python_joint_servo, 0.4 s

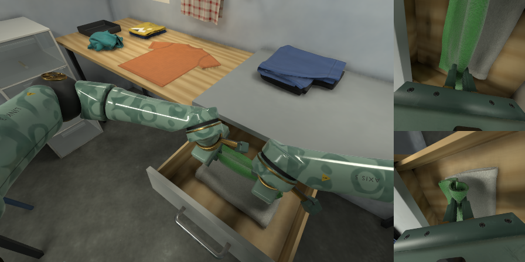R joints 95 19 -102 110 -159 106 168, 499 -59 780, 38 -12 -92, -88 25 -39, 12. L joints 92 34 -97 110 -150 84 133, 544 105 779, 38 -10 -92, -89 25 -39, 14. Torso joints 210. Base. Head 22 46. Camera 199 30 1244, 64 26 -72, 38 -93 0
right.servo_j([1.657, 0.335, -1.778, 1.919, -2.775, 1.858, 2.927])
right.gripper.move(0.012)
left.servo_j([1.609, 0.601, -1.698, 1.916, -2.617, 1.460, 2.321])
left.gripper.move(0.014)
torso.move(0.210)
base.move(0.000, 0.000, 0.000)
head.move(0.384, 0.804)

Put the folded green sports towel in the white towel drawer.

right.servo_j([1.605, 0.341, -1.764, 1.899, -2.690, 1.802, 2.921])
right.gripper.move(0.008)
left.servo_j([1.588, 0.593, -1.716, 1.892, -2.543, 1.482, 2.271])
left.gripper.move(0.009)
